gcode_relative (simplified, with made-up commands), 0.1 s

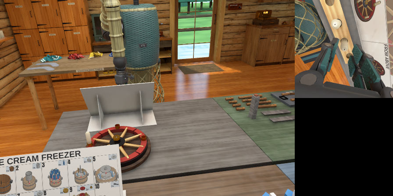R 458 -213 117, 0 0 -100, 73 -68 0, 34. Base. Camera 1771 -343 696, -88 20 -43, 24 97 -5

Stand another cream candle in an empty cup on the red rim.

G91 G1 X0.0 Y-0.1 Z-3.8
